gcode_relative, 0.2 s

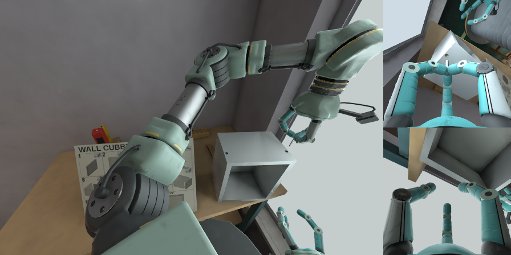R 444 42 884, 66 75 5, -2 -4 100, 50, tips 0 -33 147, 28 16 147, -28 16 146. L 503 153 1118, 0 0 -100, -77 -64 0, 2, tips 0 10 131, 8 -4 131, -8 -4 131. Base. Head 57 36. Camera 73 74 1379, 44 68 -59, 84 -55 0

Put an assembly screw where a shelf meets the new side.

T1 G91 G1 X0.0 Y0.0 Z0.0 A0.0 B0.0 C0.0 S49.8
T2 G91 G1 X-0.2 Y1.0 Z-1.3 A0.0 B0.0 C0.0 S0.0
